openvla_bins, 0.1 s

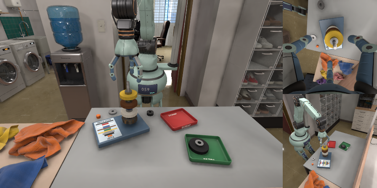R -56 -78 617, 0 89 46, -20 45 -87, 104, tips 0 -60 147, 52 30 147, -52 30 147. Base. Camera 480, 0 -89 -46

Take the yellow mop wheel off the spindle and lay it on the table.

128 137 130 129 129 129 187 128 128 128 128 128 128 128 128 128 128 128 128
